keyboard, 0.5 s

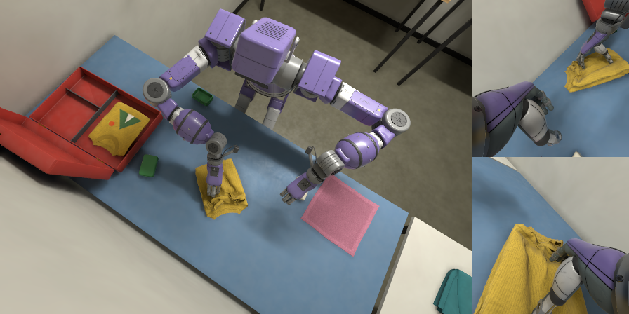R -2 1074 250, 0 100 0, -8 0 -100, 96, tips 15 -12 123, 21 96 127, 4 106 125, -13 107 121. L 289 956 191, 0 100 -1, 76 0 65, 44, tips 15 -18 124, 21 -77 125, 4 -76 125, -13 -77 121. Base. Camera 1899, 7 94 32, 100 -8 0

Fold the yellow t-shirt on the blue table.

R> d1 r1 w7 q6 index 0 1 0 middle 1 0 0
